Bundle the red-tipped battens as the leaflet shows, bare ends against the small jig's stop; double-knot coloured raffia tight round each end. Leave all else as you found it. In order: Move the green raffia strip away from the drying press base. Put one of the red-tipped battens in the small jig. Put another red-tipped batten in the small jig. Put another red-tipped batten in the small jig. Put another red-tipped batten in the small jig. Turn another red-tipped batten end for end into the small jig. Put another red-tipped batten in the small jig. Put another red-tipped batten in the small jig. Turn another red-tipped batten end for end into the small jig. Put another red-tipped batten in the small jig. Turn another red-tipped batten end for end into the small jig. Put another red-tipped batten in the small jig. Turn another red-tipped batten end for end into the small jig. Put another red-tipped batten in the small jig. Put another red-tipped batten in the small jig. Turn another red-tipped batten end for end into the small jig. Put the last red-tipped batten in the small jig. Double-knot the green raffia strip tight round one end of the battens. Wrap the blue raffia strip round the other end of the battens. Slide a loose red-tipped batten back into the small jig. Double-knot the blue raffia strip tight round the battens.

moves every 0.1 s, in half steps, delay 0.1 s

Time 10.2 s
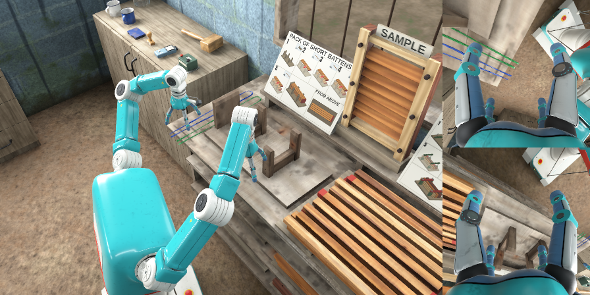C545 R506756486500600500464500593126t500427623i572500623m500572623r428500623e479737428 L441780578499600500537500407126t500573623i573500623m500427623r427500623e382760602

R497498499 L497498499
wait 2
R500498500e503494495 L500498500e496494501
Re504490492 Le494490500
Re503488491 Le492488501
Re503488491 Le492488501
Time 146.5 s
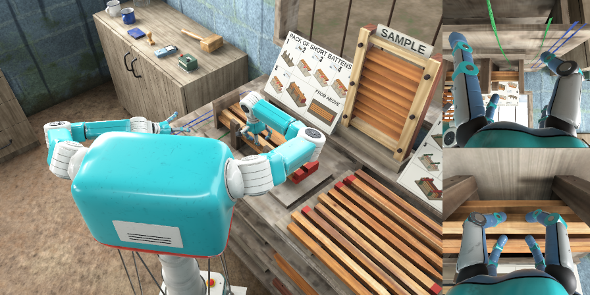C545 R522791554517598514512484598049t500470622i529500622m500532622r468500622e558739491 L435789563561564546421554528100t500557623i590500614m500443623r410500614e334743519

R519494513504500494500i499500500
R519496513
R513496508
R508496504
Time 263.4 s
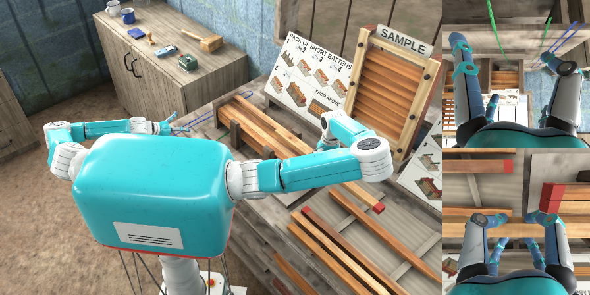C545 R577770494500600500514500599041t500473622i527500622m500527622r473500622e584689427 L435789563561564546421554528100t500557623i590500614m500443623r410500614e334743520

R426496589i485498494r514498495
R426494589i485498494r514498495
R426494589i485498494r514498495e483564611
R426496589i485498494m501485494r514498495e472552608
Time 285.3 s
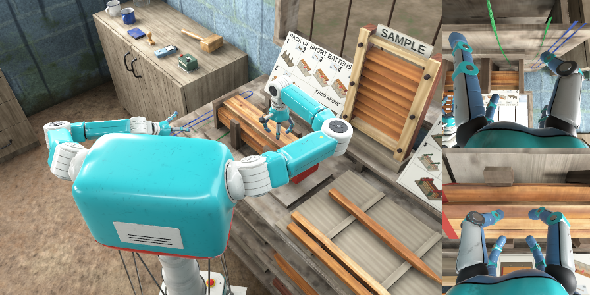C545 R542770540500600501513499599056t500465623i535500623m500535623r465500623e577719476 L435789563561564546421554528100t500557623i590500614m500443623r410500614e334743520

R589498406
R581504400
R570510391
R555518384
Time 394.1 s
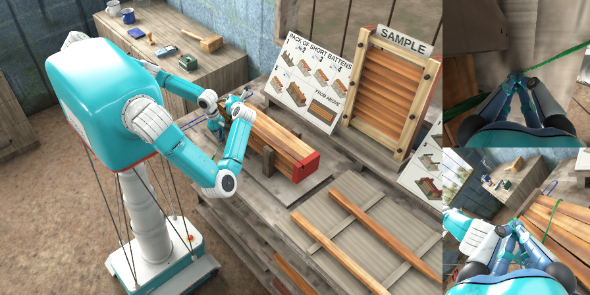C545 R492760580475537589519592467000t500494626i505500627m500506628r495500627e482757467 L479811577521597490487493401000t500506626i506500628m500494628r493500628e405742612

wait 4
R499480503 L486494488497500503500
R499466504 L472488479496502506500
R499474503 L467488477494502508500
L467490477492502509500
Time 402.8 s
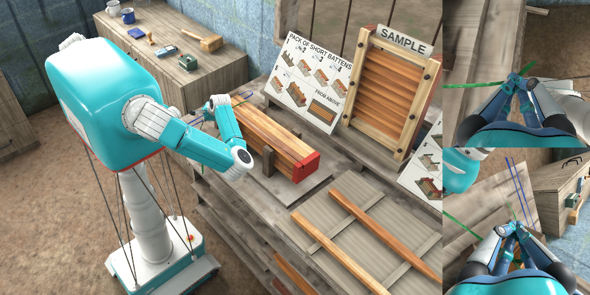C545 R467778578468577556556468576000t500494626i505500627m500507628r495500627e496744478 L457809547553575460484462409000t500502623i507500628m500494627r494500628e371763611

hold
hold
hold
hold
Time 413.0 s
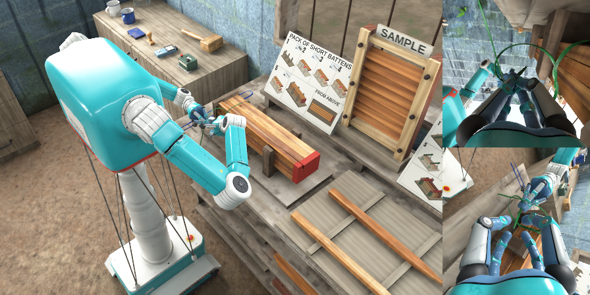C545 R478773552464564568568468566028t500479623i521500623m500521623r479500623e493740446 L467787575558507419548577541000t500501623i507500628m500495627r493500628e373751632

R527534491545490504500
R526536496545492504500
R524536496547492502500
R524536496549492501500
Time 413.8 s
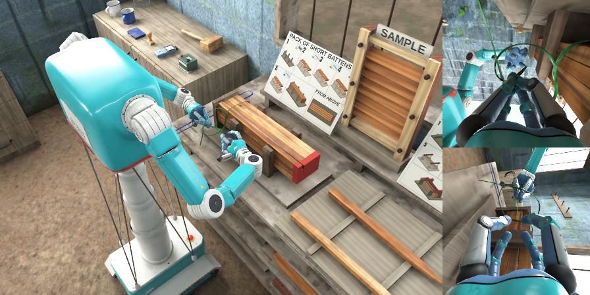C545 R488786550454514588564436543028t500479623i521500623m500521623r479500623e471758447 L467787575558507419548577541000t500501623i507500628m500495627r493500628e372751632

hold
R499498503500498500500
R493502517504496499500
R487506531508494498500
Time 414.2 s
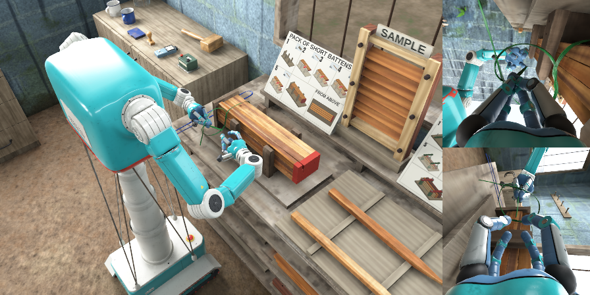C545 R488786551453514587563436544028t500479623i521500623m500521623r479500623e471759448 L467787575558507419548577541000t500501623i507500628m500495627r493500628e372751632

R485506538507492496500
R486506540505494496500
R481504540
R476502537502498499500
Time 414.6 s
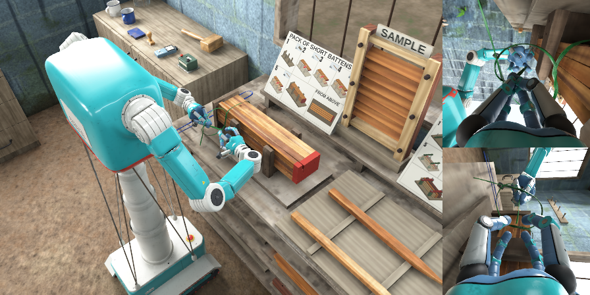C545 R485788559450510586560432543028t500479623i521500623m500521623r479500623e472761456 L467787575558507419548577541000t500501623i507500628m500495627r493500628e372751632

R475498533
R474498531
R474496525
R481496519
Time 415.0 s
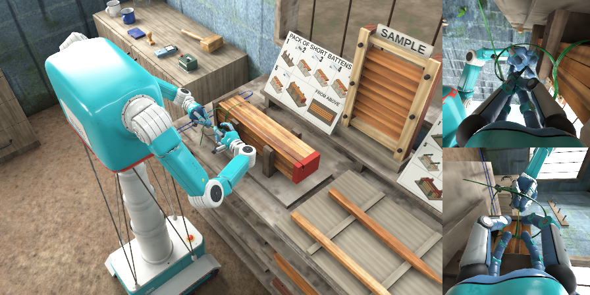C545 R479788567449510585559432543028t500479623i521500623m500521623r479500623e470763461 L467787575558507419548577541000t500501623i507500628m500495627r493500628e372751632

R489496510
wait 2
R499498498
Rt500504500i496500500m500496500r503500500
Rt500505500m500495500r504500500
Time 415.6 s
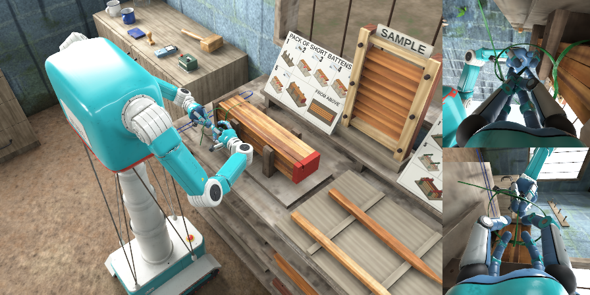C545 R478788569449510586559432543028t500479623i521500623m500521623r479500623e470764463 L467787575558507419548577541000t500501623i507500628m500495627r493500628e372751632

Rt500505500i496500500m500495500r504500500
Rt500505500i495500500m500494500r504500500
Rt500505500m500494500r504500500
Rt500505500i495500500m500494500r504500500
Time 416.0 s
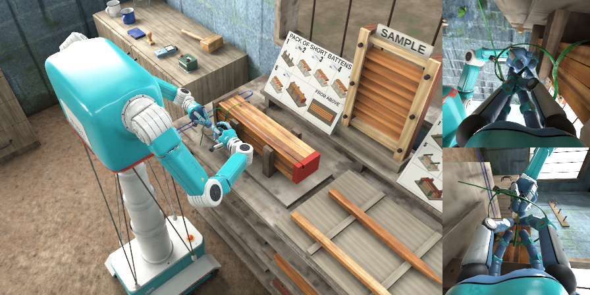C545 R478788568449510586559432543018t500485623i517500623m500516623r483500623e470764463 L467787575558507419548577541000t500501623i507500628m500495627r493500628e372751632

Rt500505500i495500500m500494500r505500500
Rt500505500i495500500m500494500r505500500
Rt500505500i495500500m500494499r505500500
Rt500505500i495500500m500493499r505500500
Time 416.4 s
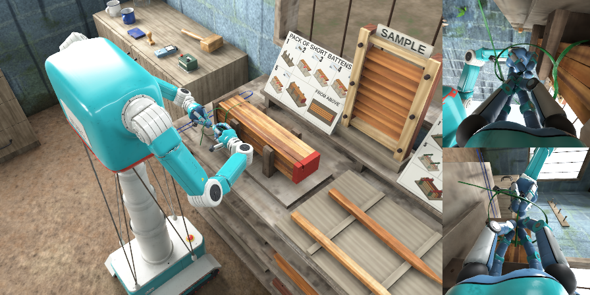C545 R478788568449510586559432543004t500491624i511500624m500508624r488500623e470764463 L467787575558507419548577541000t500501623i507500628m500495627r493500628e372751632

Rt500506500i494500500m500493502r505500500
Rt500507499i493500499m500493502r506500500
Rt500508498i491500500m500492499r507500499
Rt500504498i490500500r509500501
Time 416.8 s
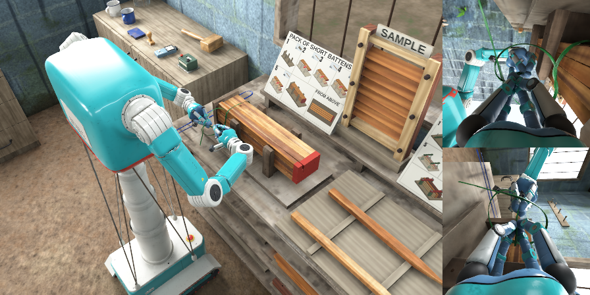C545 R478788568449510586559432543000t500494626i509500625m500506627r491500625e470764463 L467787575558507419548577541000t500501623i507500628m500495627r493500628e372751632

Ri492500499r510500499
Rt500508496i491500495m500491496r512500496
Rt500514493i483500490m500482491r517500488
Rt500519489i475500484m500474485r523500482
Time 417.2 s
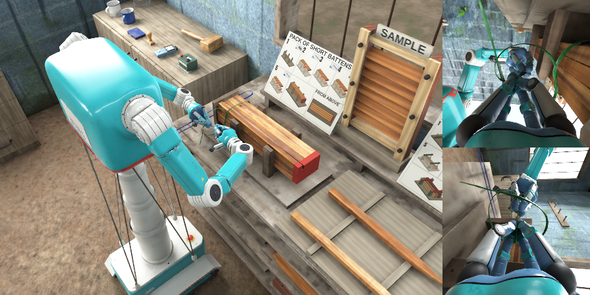C545 R478788568449510586559432543000t500493626i507500627m500506628r492500628e470764463 L467787575558507419548577541000t500501623i507500628m500495627r493500628e372751632

Rt500519489i473500482m500472483r525500481
Rt500518489r524500482
hold
hold
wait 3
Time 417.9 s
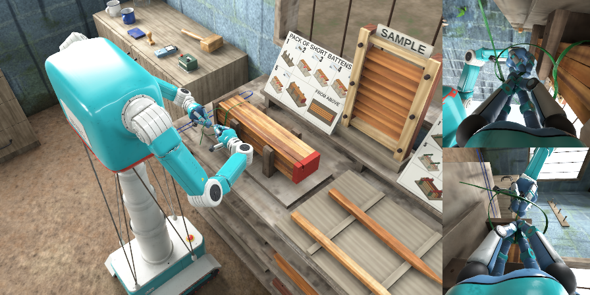C545 R478788568449510586559432543000t500496625i507500627m500504627r493500625e470764463 L467787575558507419548577541000t500501623i507500628m500495627r493500628e372751632

R503498497
R507498496
R507498496
hold
hold
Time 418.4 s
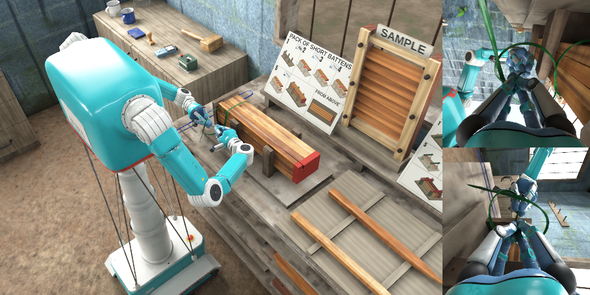C545 R478788568449510585559432543000t500496625i507500627m500504627r493500625e470763463 L467787575558507419548577541000t500501623i507500628m500494627r493500628e373751632

hold
hold
hold
Lt500487491m500527483
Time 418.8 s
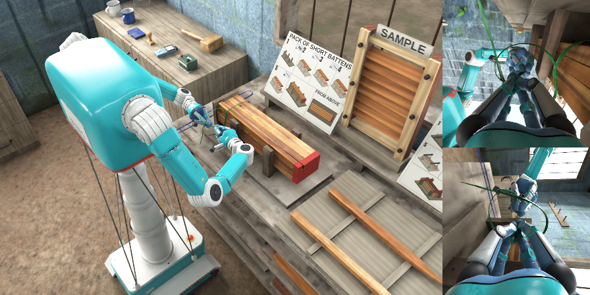C545 R478788568449510585559432543000t500496625i507500627m500504627r493500625e470763463 L467787575558507419548577541000t500501623i507500628m500494627r493500628e373751632

Lt500493495i479500488m500518488r522500488
Lt500506499i496500495m500501495r504500495
Lt500516501i510500496m500489497r490500496
Lt500517501i515500497m500486497r487500497
Li513500494m500487496r490500496
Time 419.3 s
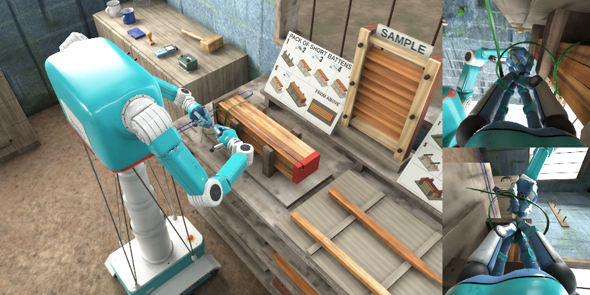C545 R478788568449510585559432544000t500496625i507500627m500504627r493500625e470764463 L467787575558507419548577541000t500505621i508500626m500492625r492500627e373751632

Lt500505500i508500497m500492498
Li502500499m500497500r498500499
Lt500499500i499500501m500500501
hold
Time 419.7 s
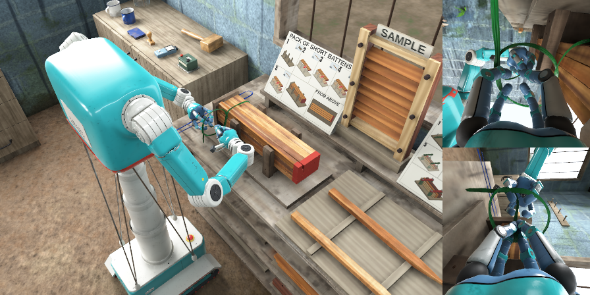C545 R479788568449510586559432543000t500496625i507500627m500504627r493500625e470763463 L467787575558507419548577541024t500518623i519500622m500481622r482500623e372751632

hold
hold
hold
hold
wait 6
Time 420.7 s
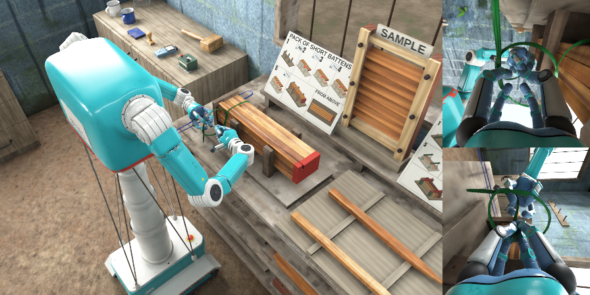C545 R479788568449510586559432543000t500496625i507500627m500504627r493500625e470763463 L467787575558507419548577541023t500518623i518500623m500482623r482500623e372751632

hold
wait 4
L498498501t500501500i501500500m500499500r499500500
L492496509t500504500i504500500m500497500r496500500
L483496520
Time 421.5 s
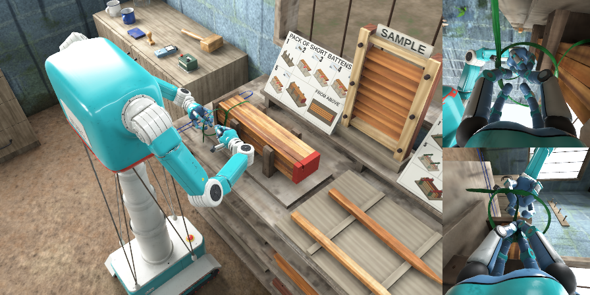C545 R479788568449510586559432543000t500496625i507500627m500505627r493500625e470763463 L467787575558507419548577541023t500518623i518500623m500482623r482500623e372751632

L474496531499500503500r497500500
L467496536497498505500
L466498530493494519500
L464502520490492533500
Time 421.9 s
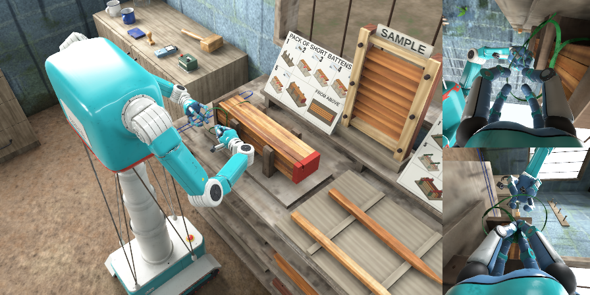C545 R479788568449510586559432543000t500496625i507500627m500505627r493500625e470763463 L461787582559508420544580541029t500521623i521500623m500479623r478500623e367750636

L468506510486488540500
L472508505484486543500
L475508500482486543500
L477508499482486543500
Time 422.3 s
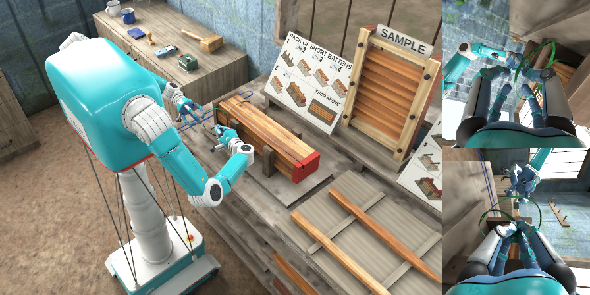C545 R479788568449510586559432543000t500496625i507500627m500505627r493500625e470763463 L455789585562519424514593534029t500522623i522500623m500479623r478500623e361744643

L480510498485486545500
L485512499485486545500
L489512497484484543500
L489512497484482543500
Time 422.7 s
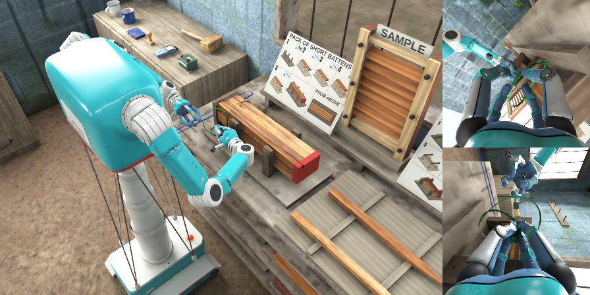C545 R479788568449510586559432543000t500496625i507500627m500505627r493500625e470763463 L451792585562531428478595522029t500522623i522500623m500479623r478500623e362738648

L488512495484482541500
L491512497484480541500
L491512497484480541500
L491512497484478541500
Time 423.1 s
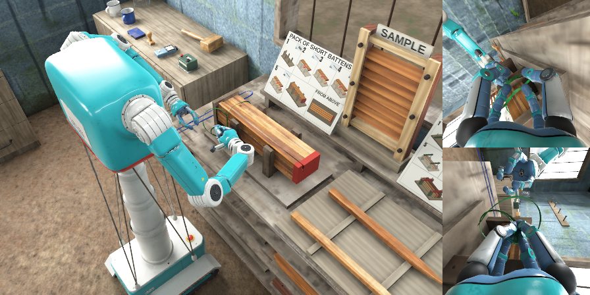C545 R479788568449510586559432543000t500496625i507500627m500505627r493500625e470763463 L449795584561541432451587508029t500522623i522500623m500479623r478500623e365732651

L490512495486476540500
L491510497487478538500
L493506498491486524500
hold
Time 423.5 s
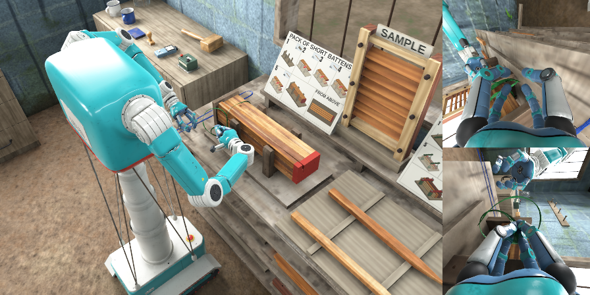C545 R479788568449510586559432543000t500496625i507500627m500505627r493500625e470763463 L446799584558553438426566487029t500522623i522500623m500479623r478500623e371726653

hold
hold
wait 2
L501496497
hold
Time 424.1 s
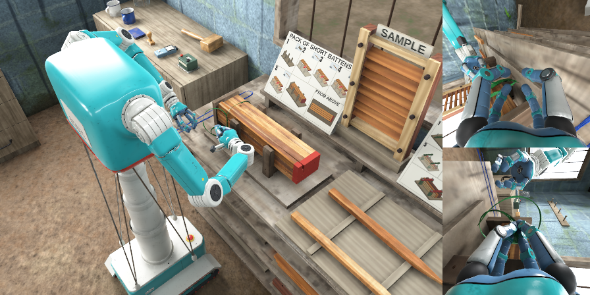C545 R479788568449510586559432543000t500496625i507500627m500505627r493500625e470763463 L446799584557553438425565486029t500522623i522500623m500479623r478500623e371726653

hold
hold
L505472496499498503500t500498499i498500499m500502499r503500499
L510448493497494505500t500494498i493500497m500508497r509500497
L514440491498492507500t500498499i498500499m500502499r503500499
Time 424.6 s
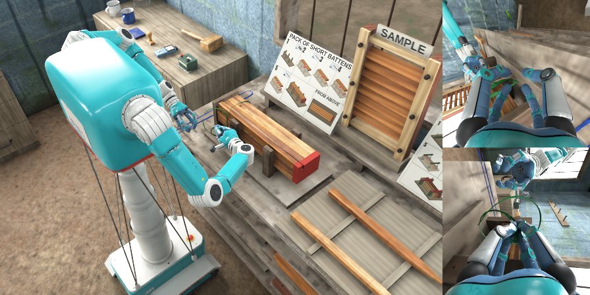C545 R479788568449510586559432543000t500496625i507500627m500505627r493500625e470763463 L447799583557553438425564486029t500521623i522500623m500479623r478500623e372724653

L518442490498492507500t500496498i494500498m500506498r507500497
L523446486500494506500t500503501i503500502m500496502r496500501
L526450483500494506500r496500502
L524458484499494504500
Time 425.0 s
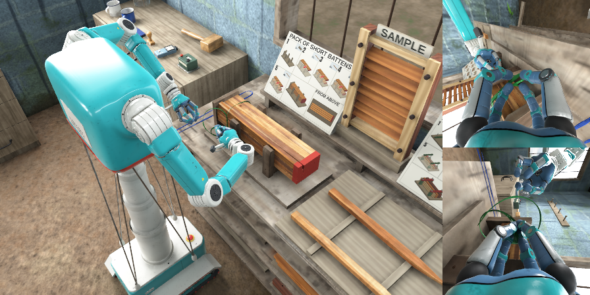C545 R479788568449510586559432543000t500496625i507500627m500505627r493500625e470763463 L450786582558555440423561481020t500517621i517500621m500484621r484500621e377715656

L520468489501494504500
L511482494
hold
L499498498
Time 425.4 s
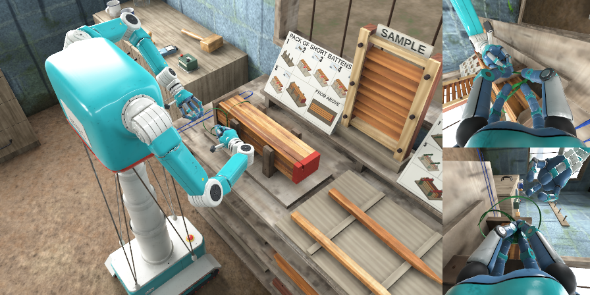C545 R479788568449510586559432543000t500496625i507500627m500505627r493500625e470763463 L455778579558558443421558478028t500521623i520500623m500480623r480500623e382710655

hold
L500498500t500502500i502500500m500498500r497500500
L507500508504498505500
L513502515509496510500r498500500
L519506513510496511500
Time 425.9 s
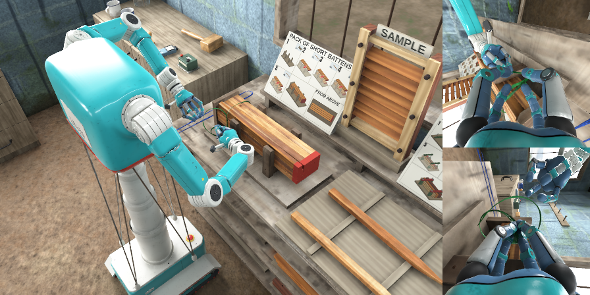C545 R479788568449510586559432543000t500496625i507500627m500505627r493500625e470763463 L456779580558559444421557478030t500522623i521500623m500478623r478500623e384709655

L520508508510496511500
L517512501
L515512493
L508508493
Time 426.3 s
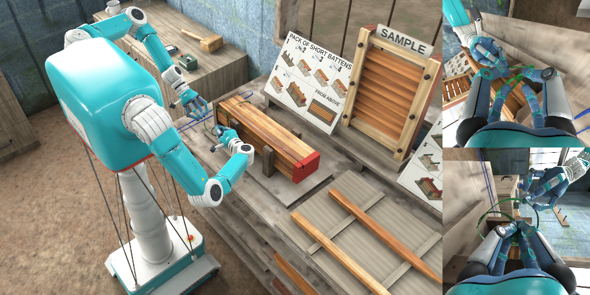C545 R479788568449510586559432543000t500496625i507500627m500505627r493500625e470763463 L460781582555567449417553480031t500522623i522500623m500478623r478500623e392703652

hold
hold
hold
hold
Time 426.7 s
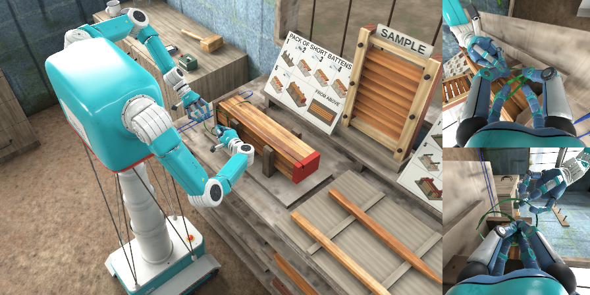C545 R479788568449510586559432543000t500496625i507500627m500505627r493500625e470763463 L462783581555567450417553480031t500522623i522500623m500478623r478500623e393704651

hold
L498498501
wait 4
Le490512503
Le484526503
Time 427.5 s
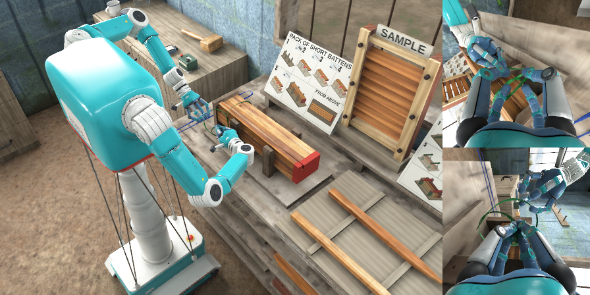C545 R479788568449510586559432543000t500496625i507500627m500505627r493500625e470763463 L461783581555567450417553480031t500522623i522500623m500478623r478500623e393704651

Le478530505
Le476534504
Le473538502
Le471542501
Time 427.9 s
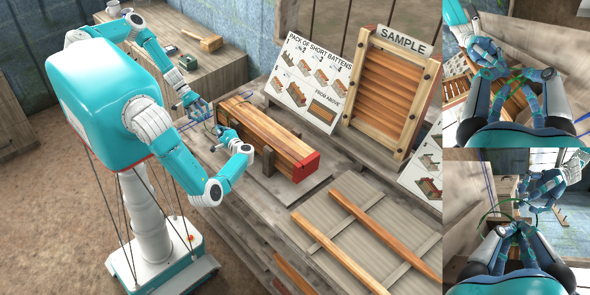C545 R479788568449510586559432543000t500496625i507500627m500505627r493500625e470763463 L461783581555567449417552480031t500522623i522500623m500478623r478500623e388710652

Le468548498
L500498500e465556495
L500498500503500501500e470552491
L501498502513506506500e500514494
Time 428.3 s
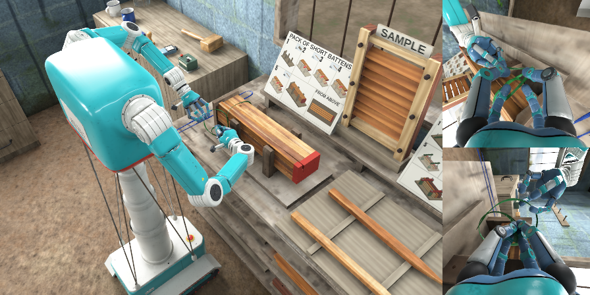C545 R479788568449510586559432543000t500496625i507500627m500505627r493500625e470763463 L461783581554567449417552480031t500522623i522500623m500478623r478500623e381720652

L503498501520512510500
L504500501521514512500
L504500501521514514500
L503498501523514514500
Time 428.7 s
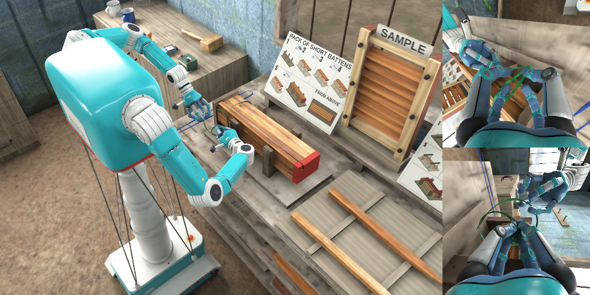C545 R479788568449510586559432543000t500496625i507500627m500505627r493500625e470763463 L462783582546576454413548492031t500522623i522500623m500478623r478500623e385719651

L503498501523514514500
L503500501523514514500
L504500501521514514500
L502500499521514514500
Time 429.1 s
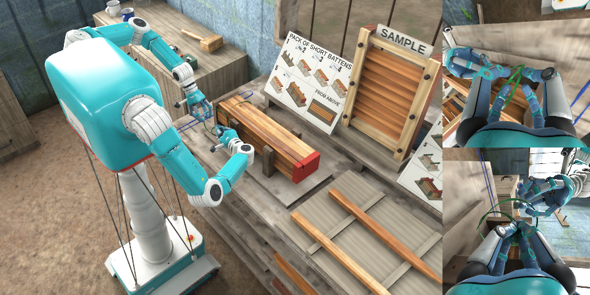C545 R479788568449510586559432543000t500496625i507500627m500505627r493500625e470763463 L462784582534587464409539510031t500522623i522500623m500478623r478500623e395711648

L502498499523514514500
L504500501523514514500
L504500501521512512500
hold
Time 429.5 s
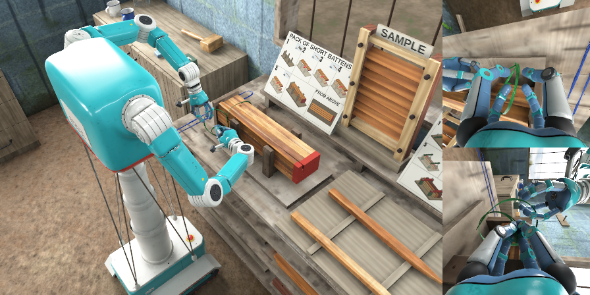C545 R479788568449510586559432543000t500496625i507500627m500505627r493500625e470763463 L463785583521595477407527525031t500522623i522500623m500478623r478500623e404706642

L498496501503502501500
hold
L497498499
hold
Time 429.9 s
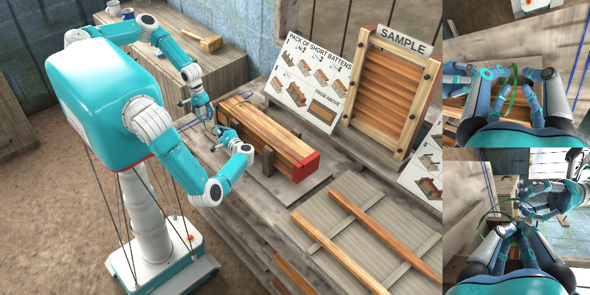C545 R479788568449510586559432543000t500496625i507500627m500505627r493500625e470763463 L463785583518596481407523529031t500522623i522500623m500478623r478500623e406705640

L499498498
L499498498
hold
L499498498
L499498498
hold
Lr501500500
Lt500496500i496500500m500505500r505500500
hold
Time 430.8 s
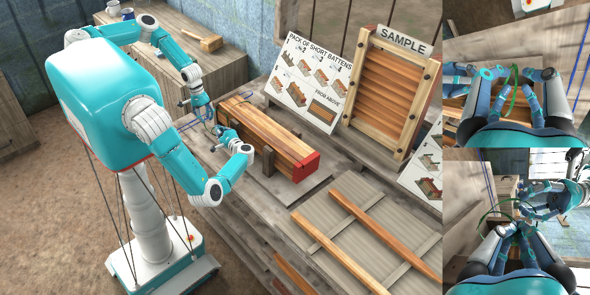C545 R479788568449510586559432543000t500496625i507500627m500505627r493500625e470763463 L463785583518596480407523529031t500522623i522500623m500478623r478500623e406705640

Lt500496500i496500500r505500500
Lt500496500i495500500m500505500r506500500
Lt500496500i495500500m500505500r506500500
Lt500496500i495500500m500505500r506500500
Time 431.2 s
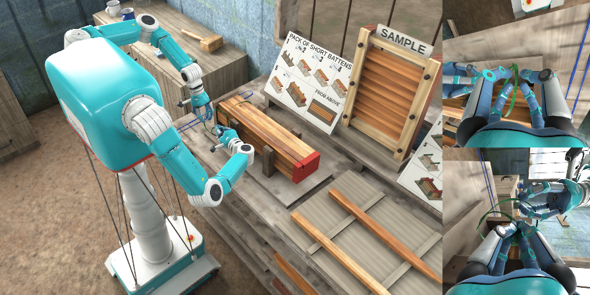C545 R479788568449510586559432543000t500496625i507500627m500505627r493500625e470763463 L463785583518596480407523529022t500518623i518500623m500482623r483500623e406705640

Lt500496500i495500500m500505500r506500499
Lt500496500i495500500m500505500r506500499
Lt500496500i495500500m500505500r506500500
Lt500496500i495500500m500506500r505500500
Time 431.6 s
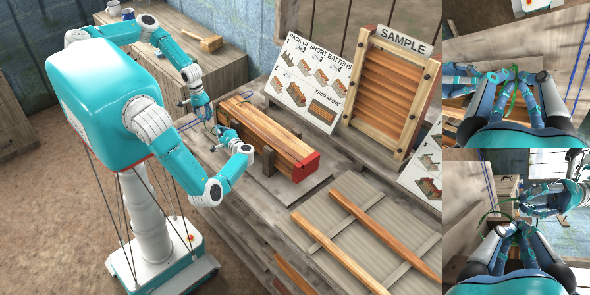C545 R479788568449510586559432543000t500496625i507500627m500505627r493500625e470763463 L463785583518596480407523529012t500513623i513500623m500488623r490500623e406705640

Lt500496500i495500500m500506500r505500500
Lt500496501i494500500m500506500r507500502
Lt500495500i494500499m500508501r507500501
Lt500494499i491500501m500509500r509500499
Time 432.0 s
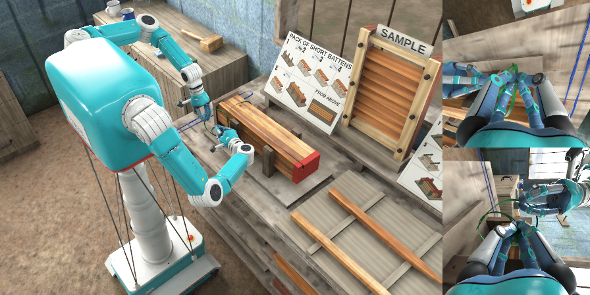C545 R479788568449510586559432543000t500496625i507500627m500505627r493500625e470763463 L463785583518596480407523529005t500510624i509500624m500492625r493500625e406705640

Lt500492498i490500500m500510498
Lt500491498m500510497
hold
Lt500493496i488500495m500513495r511500495
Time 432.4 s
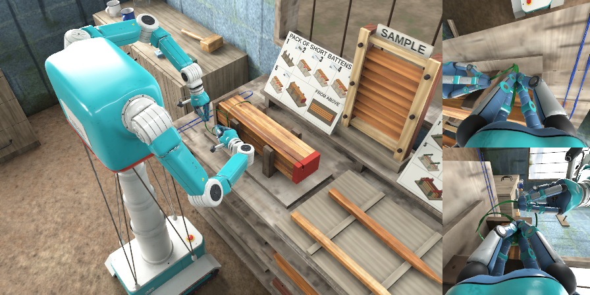C545 R479788568449510586559432543000t500496625i507500627m500505627r493500625e470763463 L463785583518596480407523529001t500507625i507500628m500492628r494500628e406705640

Lt500488492i478500489m500522489r520500490
Lt500483489i471500483m500529483r528500483
Lt500482489i470500482m500531482r530500482
Lt500482489
hold
